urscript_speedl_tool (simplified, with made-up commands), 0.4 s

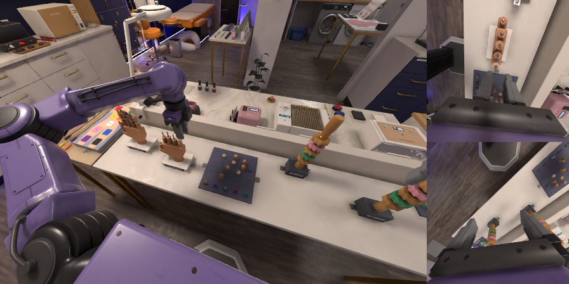R 373 223 75, 0 100 0, -65 0 76, 94. L -119 404 389, 0 100 0, 30 0 95, 27. Base. Camera 618, 0 76 65, 100 0 0

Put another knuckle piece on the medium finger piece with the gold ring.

right: speedl(in_tool([0.000, 0.000, 0.000, 0.00, 0.00, 0.00]), a=5)
right: rq_move(0)
left: speedl(in_tool([-0.160, 0.083, 0.106, 0.00, 0.00, 0.00]), a=5)
left: rq_move(182)
set_base([0.000, 0.000, 0.000])
